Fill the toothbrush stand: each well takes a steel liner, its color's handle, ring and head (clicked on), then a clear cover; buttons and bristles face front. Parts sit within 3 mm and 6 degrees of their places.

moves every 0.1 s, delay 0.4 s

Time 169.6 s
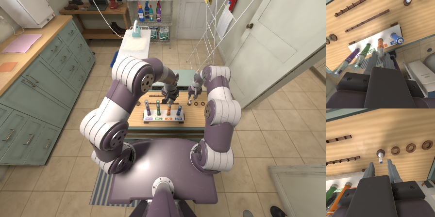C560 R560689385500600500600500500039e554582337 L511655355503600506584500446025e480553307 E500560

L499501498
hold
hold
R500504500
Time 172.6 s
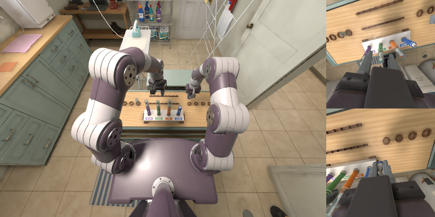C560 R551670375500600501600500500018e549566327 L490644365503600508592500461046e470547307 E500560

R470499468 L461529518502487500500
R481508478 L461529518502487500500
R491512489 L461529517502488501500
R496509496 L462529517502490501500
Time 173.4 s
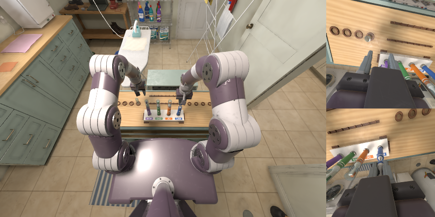C560 R532660355500600500600500501017e540550310 L457666380500599511600500497046e456562324 E500560

L494519501501499501500
L499510499
hold
hold
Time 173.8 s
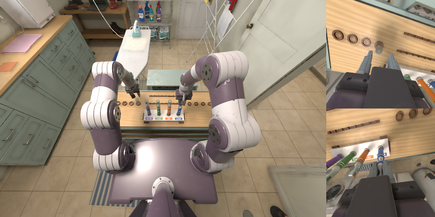C560 R532661354500600500600500500017e540550310 L443682387500599513600499508046e448573331 E500560

hold
hold
hold
hold
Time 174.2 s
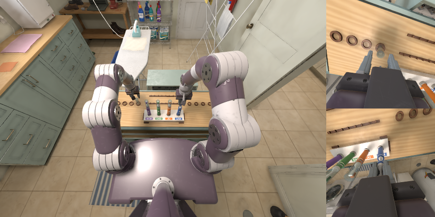C560 R532661354500600500600500500017e539550310 L442686387499599514600500508046e447577333 E500560

R501500499 L501499499
hold
R501499499
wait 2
R500499499500502500500
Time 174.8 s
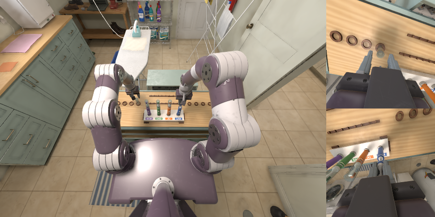C560 R532661355500600500600500501017e539550310 L442686387499599514600500509046e447577333 E500560

R500499499500505500500
R500499499500507500500
R500499499500507500500
R501500499500507500500
R501500499500508500500
R500499499500508500500
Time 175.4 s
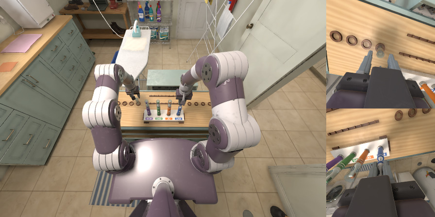C560 R532661355500600500600500497017e540550310 L442686387499599514600500508046e447577333 E500560

R500499498500508500500
R500499498500508500500
R500499499500508500500
R500499499500507500500
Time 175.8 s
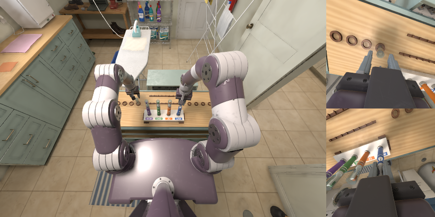C560 R532661355500600500599500485017e540550311 L442686387499599514600500509046e447577333 E500560

R501499499500507500500
R501499499500508500500
R500499499500508500500
R500500499500508500500
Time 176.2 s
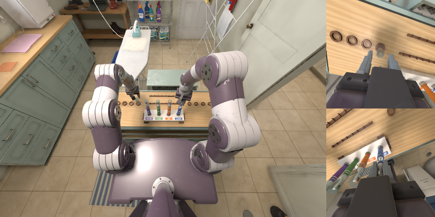C560 R532661355500600500596500473017e539550311 L442686387499599514600500509046e447577333 E500560

R500500499500508500500
R500499499500508500500
R500499499500507500500
R501499498500506500500
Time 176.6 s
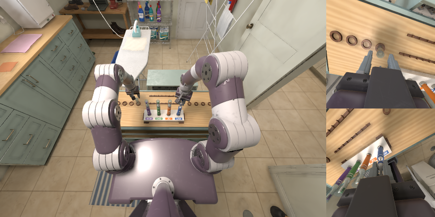C560 R532661355500600500592499462017e539550311 L442686387499599514600500509046e447577333 E500560

R501499498500505500500
R500499499500503501500
hold
R501499499500500500500
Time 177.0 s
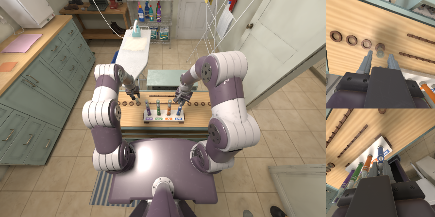C560 R532661355501600500587499451017e539551311 L442686387499599514600500509046e447577333 E500560

hold
R500500499
R500501499
R501503499
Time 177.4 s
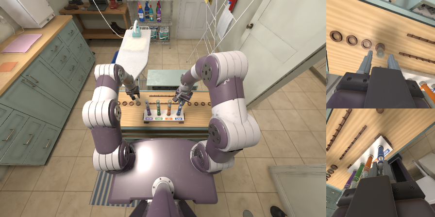C560 R532661355500600499585500447017e540550311 L442686387499599514600500509046e447577333 E500560

R501504499
R500504499
R500504498
R501505498
R501505499
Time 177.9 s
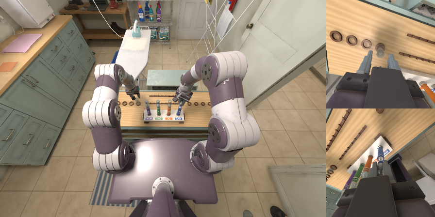C560 R532662355500600499585500447017e540551311 L442686387499599514600500509046e447577333 E500560

R500504499
R500504499
R500505498
R501506498
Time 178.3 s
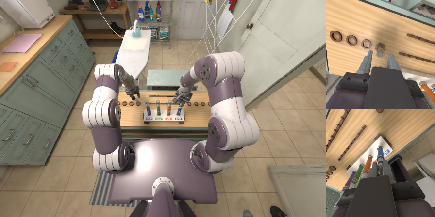C560 R532664354500600499585500447017e539552312 L442686387499599514600500509046e447577333 E500560

R501506499
R501506499
R500506498
R500508498
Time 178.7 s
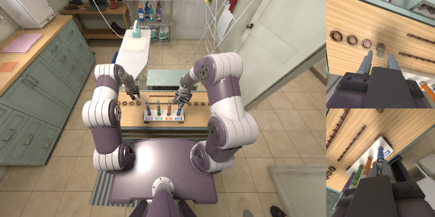C560 R532666355500600499585500447017e539553314 L442686387499599514600500508046e447577333 E500560

R501509498
R501508499
R501507499
R501507498
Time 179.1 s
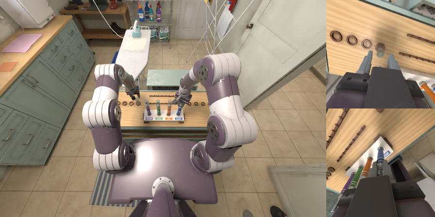C560 R532667355500600500585500447017e539554315 L442686387499599514600500509046e447578334 E500560

hold
hold
hold
R501503498 L501505499
